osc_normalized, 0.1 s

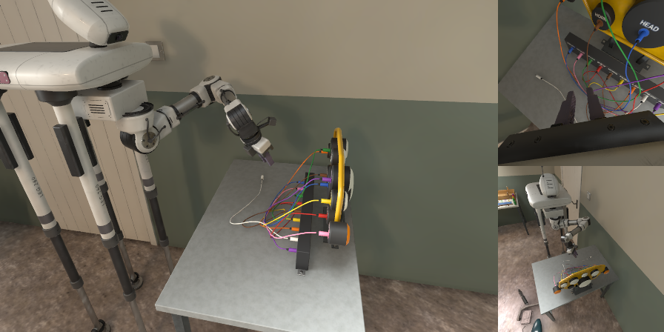R 687 73 991, 34 37 -86, 74 -67 1, 22. Base. Camera 843 -855 1517, -20 84 -50, 98 22 -3

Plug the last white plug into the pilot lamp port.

[-0.038, 0.111, -0.083, -0.002, -0.006, 0.097, 0.60, 0.000, 0.000, 0.000]
